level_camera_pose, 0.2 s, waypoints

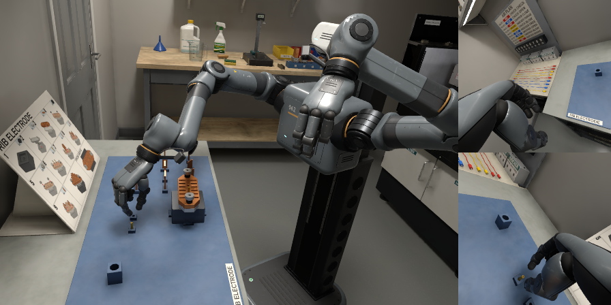R -206 563 743, 2 100 1, -75 2 -66, 6, tips 17 31 124, 25 62 125, 6 44 75, -13 40 66. L 181 274 603, 1 100 0, 52 -1 86, 35, tips 17 -21 124, 26 -72 125, 6 -72 124, -13 -40 67. Base. Camera 650, 4 45 89, 100 -9 0
R449641436502600501425502434006t500500500i500500500m500500500r500500500 L545569401501600500552499586035t500500500i500500500m500500500r500500500 B500500500

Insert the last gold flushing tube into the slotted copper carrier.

R447648435501600500425500434006 L545568401500600500552500585034
